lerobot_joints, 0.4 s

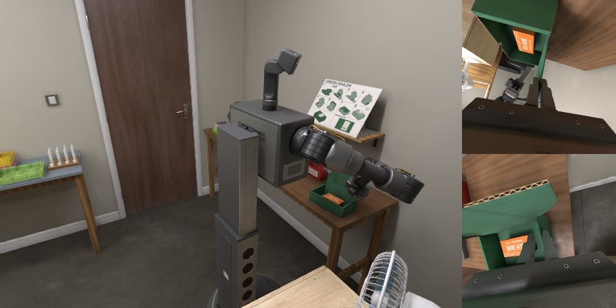R joints 60 36 -82 101 -56 -34 -41, 539 -157 97, 35 27 -90, 4 -96 -28, 17. L joints 54 26 -61 75 -56 13 37, 570 39 163, 2 -84 -55, 100 4 -3, 4. Torso joints 853. Base. Camera -681 -880 928, 48 78 -41, 85 -52 -1
{"right_j1.pos": 59.9, "right_j2.pos": 35.5, "right_j3.pos": -82.2, "right_j4.pos": 101.3, "right_j5.pos": -55.5, "right_j6.pos": -33.9, "right_j7.pos": -40.9, "right_grip.pos": 15, "left_j1.pos": 53.7, "left_j2.pos": 25.9, "left_j3.pos": -61.1, "left_j4.pos": 74.7, "left_j5.pos": -56.1, "left_j6.pos": 12.5, "left_j7.pos": 36.7, "left_grip.pos": 4, "t1.pos": 853.1, "forward.pos": 0.0, "left.pos": 0.0, "turn_left.pos": 0.0}

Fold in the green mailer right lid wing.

{"right_j1.pos": 59.9, "right_j2.pos": 35.7, "right_j3.pos": -82.1, "right_j4.pos": 101.3, "right_j5.pos": -55.4, "right_j6.pos": -33.7, "right_j7.pos": -41.1, "right_grip.pos": 15, "left_j1.pos": 53.7, "left_j2.pos": 25.8, "left_j3.pos": -61.2, "left_j4.pos": 74.5, "left_j5.pos": -56.2, "left_j6.pos": 12.5, "left_j7.pos": 36.7, "left_grip.pos": 0, "t1.pos": 853.1, "forward.pos": 0.1, "left.pos": 0.0, "turn_left.pos": 0.0}
